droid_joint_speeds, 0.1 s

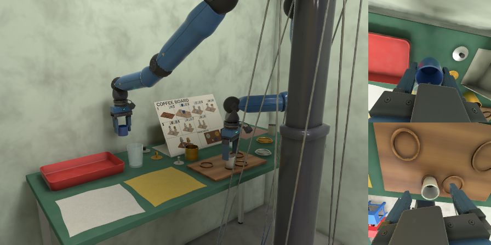R joints -59 -15 104 0 -89 41, 215 7 80, 0 0 -100, 31 -95 0, 88. L joints 9 46 32 0 -78 -10, 660 312 151, 0 0 -100, -1 -100 0, 55. Torso joints 842. Base. Camera -635 915 552, 77 -59 -26, -61 -79 -1

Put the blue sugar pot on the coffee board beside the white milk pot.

[0.31, -0.07, 0.29, 0.00, -0.23, -0.19, 0.06, 0.00, 0.01, -0.02, 0.00, 0.01, 0.00, 0.47, 0.000, 0.000, 0.000, 0.00]
